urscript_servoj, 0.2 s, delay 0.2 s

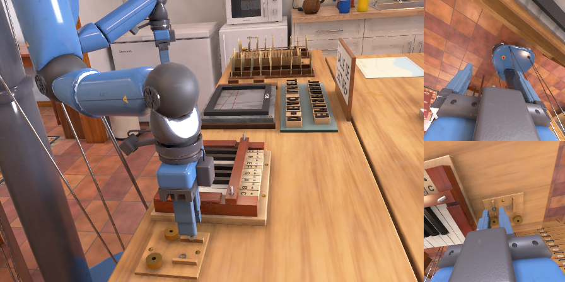R joints 52 -4 105 0 -101 -31, 283 -476 929, 0 0 -100, -36 -93 0, 22. L joints 21 -17 131 0 -114 -21, 300 300 1010, 0 0 -100, 0 -100 0, 94. Torso joints 830. Base. Camera 267 -950 1294, 12 89 -43, 98 -17 -9
servoj([0.9116, -0.0676, 1.8244, 0.0008, -1.7623, -0.5457]) # right
rq_move(195) # right
servoj([0.3682, -0.2935, 2.2885, 0.0029, -1.9942, -0.3693]) # left
rq_move(0) # left
set_torso([0.830])
set_base([0.000, 0.000, 0.0000])

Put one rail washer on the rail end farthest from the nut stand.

servoj([0.9100, -0.0707, 1.8110, -0.0002, -1.7440, -0.5416]) # right
